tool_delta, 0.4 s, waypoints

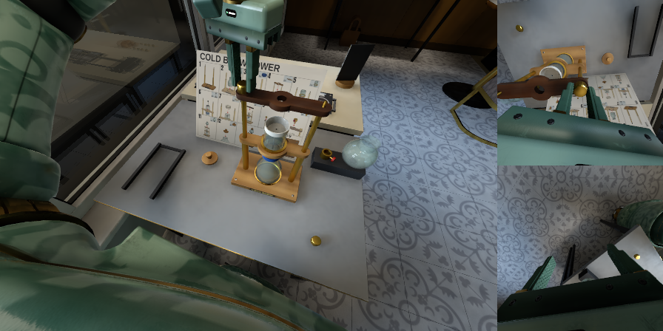R 534 235 92, 0 100 -2, -75 -1 -66, 98. L -10 181 316, 0 100 0, -81 0 59, 25. Base. Head 22 57. Camera 512, 0 84 55, 100 0 0

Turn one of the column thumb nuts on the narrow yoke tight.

R500500500 L500500501500500502513 B500500500
